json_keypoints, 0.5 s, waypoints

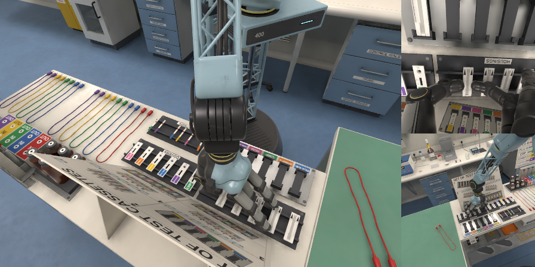R 591 -403 17, 5 4 -100, 79 60 6, 13, tips 0 -20 157, 30 117 164, 0 16 160, -30 117 163. Camera 818 -538 565, -62 22 -75, 40 92 -5
{"arm": {"points": [584.6, -407.1, 137.1, 578.1, -412.6, 16.3, 603.9, -393.0, 18.4], "thumb": [0.0, -19.9, 157.5], "index": [30.3, 116.5, 163.8], "middle": [0.0, 15.9, 159.9], "ring": [-30.3, 116.8, 163.4]}}

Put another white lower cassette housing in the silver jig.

{"arm": {"points": [578.8, -402.0, 158.2, 573.4, -406.7, 37.5, 597.0, -388.7, 39.4], "thumb": [0.0, -18.9, 156.9], "index": [30.3, 115.3, 163.9], "middle": [0.0, 14.9, 159.3], "ring": [-30.3, 116.5, 163.7]}}
